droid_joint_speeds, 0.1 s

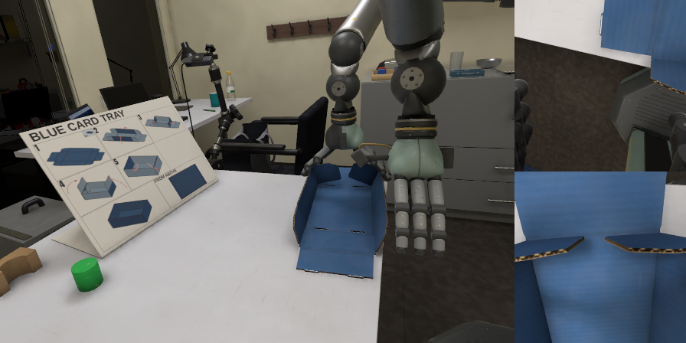R joints 100 12 -122 99 -60 6 -13, 476 -46 785, -3 -1 -100, -99 -15 3, 126, tips 0 -103 125, 23 101 129, 0 102 129, -23 101 130. L joints 108 27 -128 138 -73 -3 -69, 322 230 826, -4 28 -96, 13 -95 -28, 126, tips 0 76 145, 23 -74 147, 0 -74 147, -23 -74 147. Torso joints 680. Base. Camera 344 723 1127, 41 -83 -37, -91 -41 -9

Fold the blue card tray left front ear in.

[0.01, 0.02, 0.01, 0.04, 0.00, -0.01, 0.02, 0.00, 0.000, 0.000, 0.000, 0.000, 0.000, 0.000, 0.000, 0.000, 0.000, 0.000, 0.000, 0.000, -0.06, 0.10, -0.14, -0.53, 0.13, -0.02, -0.64, 0.00, 0.000, 0.000, 0.000, 0.000, 0.000, 0.000, 0.000, 0.000, 0.000, 0.000, 0.000, 0.000, -0.004, 0.000, 0.000, 0.00]
